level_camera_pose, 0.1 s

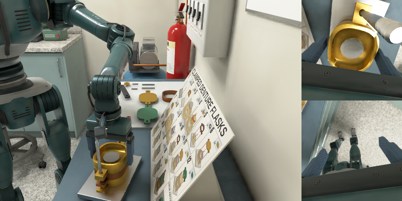R -446 122 488, 0 100 0, -76 0 -65, 110. L -110 431 538, 0 100 -1, -96 0 27, 100. Base. Camera 1347, 0 43 90, 100 0 0
R388530372500600500424500435110 L472608385500600499404500527100 B500500500

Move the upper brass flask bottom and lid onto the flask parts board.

L472609385
